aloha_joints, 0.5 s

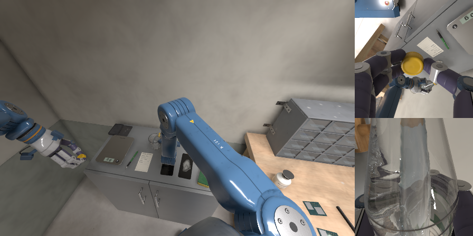R joints 105 2 98 42 71 -2, 643 -389 103, 71 -65 -26, 17 -21 96, 0, tips 0 -3 140, 12 3 142, -12 3 142. L joints 138 -7 76 29 -70 167, 593 84 300, -14 -37 -92, 99 -10 -11, 21, tips 0 19 145, 12 -19 146, -12 -19 146. Torso joints 772. Camera 150 -50 743, 62 -45 -65, -58 -82 1
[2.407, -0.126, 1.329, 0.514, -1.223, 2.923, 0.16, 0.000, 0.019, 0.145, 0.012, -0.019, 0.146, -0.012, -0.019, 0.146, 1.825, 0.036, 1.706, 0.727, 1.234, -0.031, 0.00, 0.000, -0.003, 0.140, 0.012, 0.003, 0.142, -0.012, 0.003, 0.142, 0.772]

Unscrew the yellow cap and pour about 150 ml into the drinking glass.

[2.408, -0.126, 1.330, 0.515, -1.222, 2.922, 0.05, 0.000, -0.011, 0.128, 0.012, 0.007, 0.135, -0.012, 0.008, 0.134, 1.838, 0.029, 1.713, 0.749, 1.229, -0.077, 0.00, 0.000, 0.016, 0.128, 0.012, -0.010, 0.135, -0.012, -0.010, 0.135, 0.772]
